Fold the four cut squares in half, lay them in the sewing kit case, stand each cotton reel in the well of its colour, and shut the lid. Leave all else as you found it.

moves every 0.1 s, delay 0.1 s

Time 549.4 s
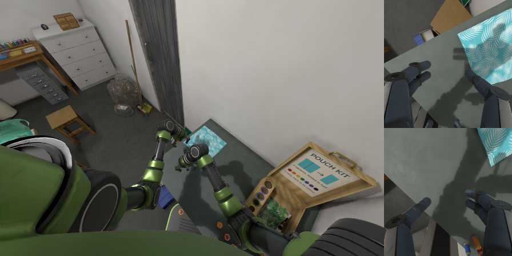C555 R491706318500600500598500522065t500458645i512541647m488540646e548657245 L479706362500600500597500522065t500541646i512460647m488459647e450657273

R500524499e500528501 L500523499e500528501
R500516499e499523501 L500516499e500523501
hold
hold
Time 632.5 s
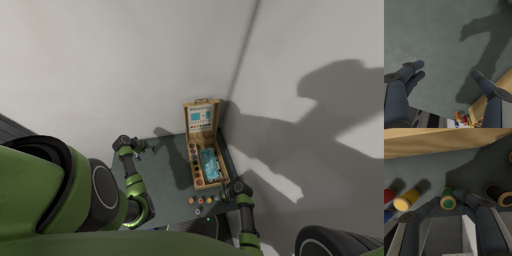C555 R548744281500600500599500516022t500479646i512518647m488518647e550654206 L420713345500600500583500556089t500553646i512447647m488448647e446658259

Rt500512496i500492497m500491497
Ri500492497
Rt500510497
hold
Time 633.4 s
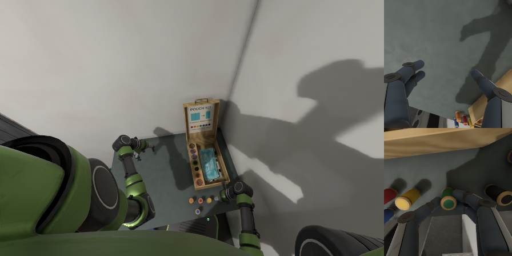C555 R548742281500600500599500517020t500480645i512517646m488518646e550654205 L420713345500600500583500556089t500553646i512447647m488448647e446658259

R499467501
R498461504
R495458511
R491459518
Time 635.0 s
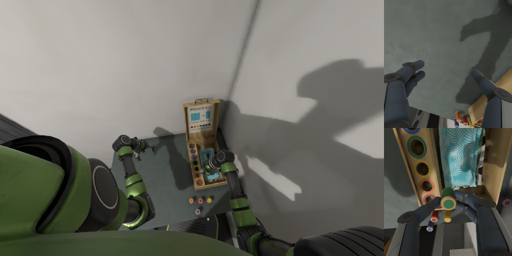C555 R523718317500600500599500516020t500480645i512517646m488518646e555658233 L420713345500600500583500556089t500553646i512447647m488448647e446658259

R467499536
R468500535
R470502534
R474505532
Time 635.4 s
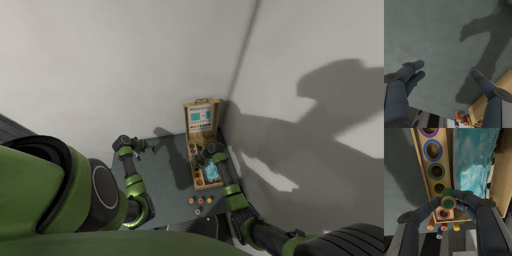C555 R512718329500600500599500516020t500480645i512517646m488518646e552657247 L420713345500600500583500556089t500553646i512447647m488448647e446658259

R480509526
R486511519
R492511510 L501499499
R496509504
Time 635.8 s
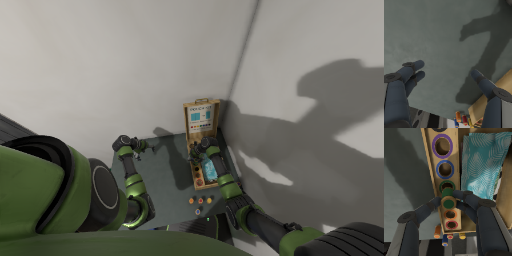C555 R506722338500600500599500517020t500480645i512517646m488518646e548654258 L420713345500600500583500556089t500553646i512447647m488448647e446658259

R499506501 L501499499
hold
hold
hold
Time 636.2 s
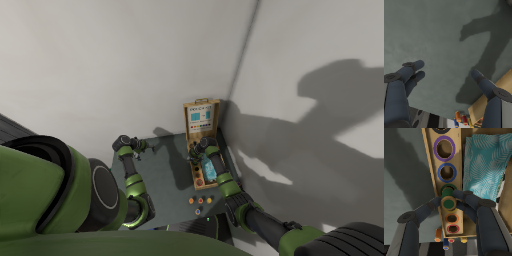C555 R505724339500600500599500517020t500480645i512517646m488518646e547654260 L420713345500600500583500556089t500553646i512447647m488448647e446658259

hold
hold
R501499498
R502499498
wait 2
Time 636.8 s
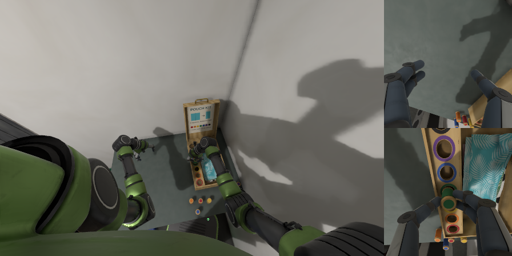C555 R505724339500600500599500516020t500480645i512517646m488518646e547654259 L420713345500600500583500556089t500553646i512447647m488448647e446658259

hold
R502500498
R503501498
R503503498
R502504498
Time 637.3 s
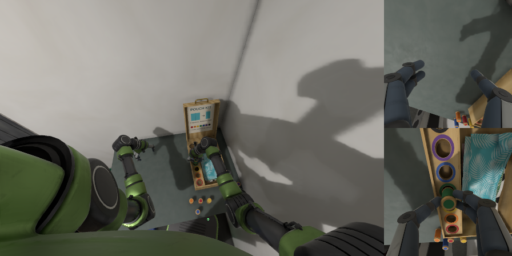C555 R506724338500600500599500517020t500480645i512517646m488518646e547654259 L420713345500600500583500556089t500553646i512447647m488448647e446658259

R501506499
R500507499
R500508499
R500508499
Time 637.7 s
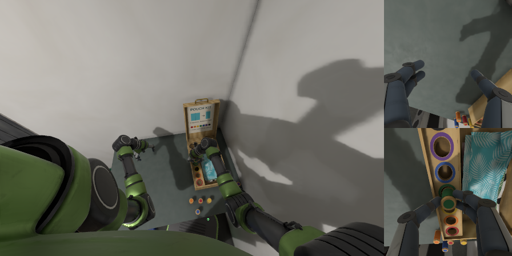C555 R506726338500600500599500516020t500480645i512517646m488518646e547654259 L420713345500600500583500556089t500553646i512447647m488448647e446658259

R501507499
R501506499
hold
hold
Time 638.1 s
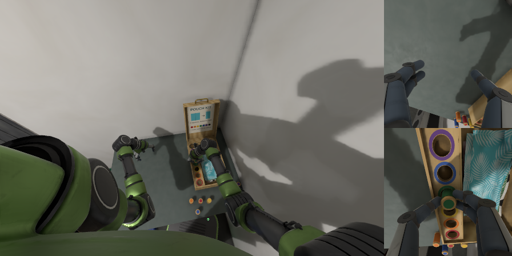C555 R506729338500600500599500516020t500480645i512517646m488518646e547654260 L420713345500600500583500556089t500553646i512447647m488448647e446658259

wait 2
Rt500505499i500496499m500495499
Rt500499500i500499500m500499500
Rt500499500i500502500m500502500
Rt500498500i500503500m500503500
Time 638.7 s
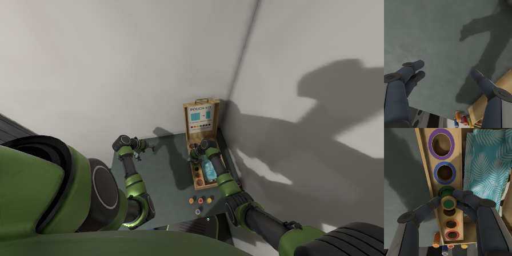C555 R506729338500600500599500516022t500479645i512518647m488518647e547654260 L420713345500600500583500556089t500553646i512447647m488448647e446658259

Rt500497500i500504500m500504500
Rt500492500i500509500m500509500
Rt500492500i500510500m500509500
hold
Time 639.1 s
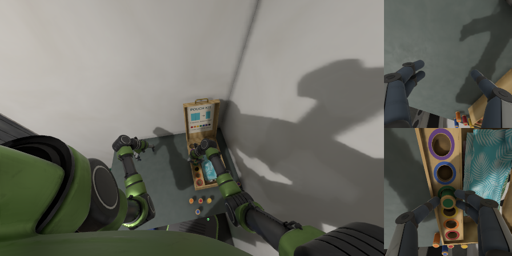C555 R506729338500600500599500516030t500475645i512522647m488523647e547654260 L420713345500600500583500556089t500553646i512447647m488448647e446658259

hold
hold
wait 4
R501498499
R501494499
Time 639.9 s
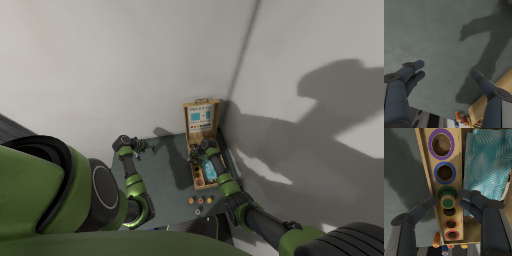C555 R506729338500600500599500516043t500469645i512530647m488530647e547654260 L420713345500600500583500556089t500553646i512447647m488448647e446658259

R501485497
R502476495
R505472486
R509475473
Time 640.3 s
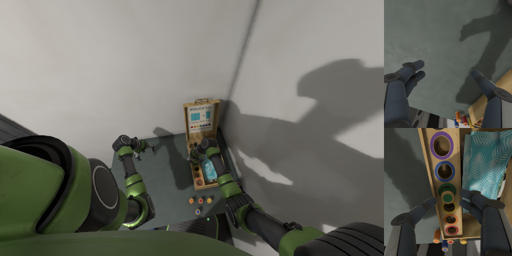C555 R506724337500600500599500517043t500469645i512530647m488530647e548654259 L420713345500600500583500556089t500553646i512447647m488448647e446658259

R514484460500499500500
R517492453500498500500
R518498450500496500500
R518501449499495500500
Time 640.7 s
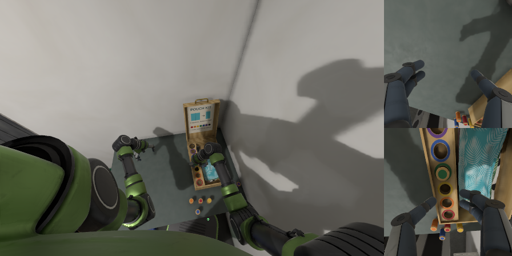C555 R510719325500600501598500518044t500469645i512530647m488530647e551657247 L420713345500600500583500556089t500553646i512447647m488448647e446658259

R518503450499493500500
R518505450499491500500
R517506450500490500500
R517507449500488500500
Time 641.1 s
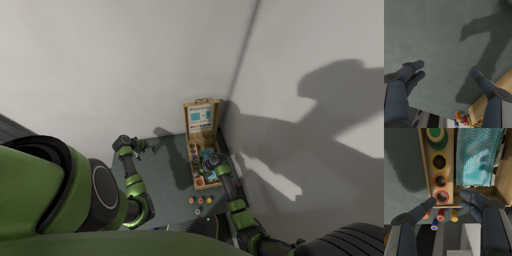C555 R516720309500600500597500526044t500469645i512530647m488530647e555658232 L420713345500600500583500556089t500553646i512447647m488448647e446658259

R518508449500487500500
R518509450500486500500
R517511453500484500500
R515513458500482500500
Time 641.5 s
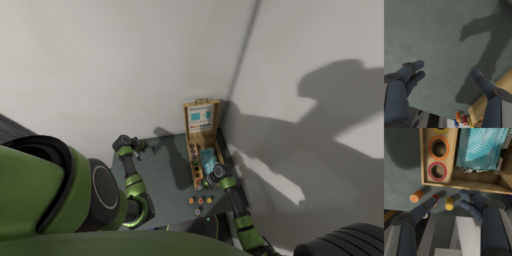C555 R522723293500600501592500540044t500469645i512530647m488530647e559657218 L420713345500600500583500556089t500553646i512447647m488448647e446658259

R512518464499482500500
R511525468499483499500
R508531475500488499500
R506535482500493500500
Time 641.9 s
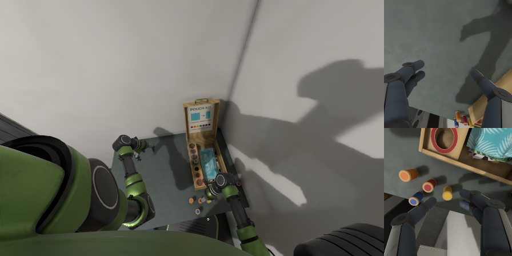C555 R526730281500600500582500557044t500469645i512530647m488530647e561656210 L420713346500600500583500556089t500553646i512447647m488448647e446658259

R503534490500497500500
R502530496
R501523499
R500516499
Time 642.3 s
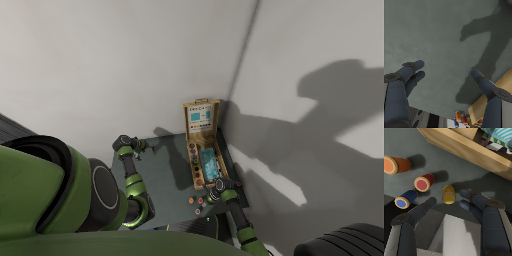C555 R527740278500600500579500561044t500469645i512530647m488530647e561655210 L420713346500600500583500556089t500553646i512447647m488448647e446658259

R500509499
hold
hold
hold
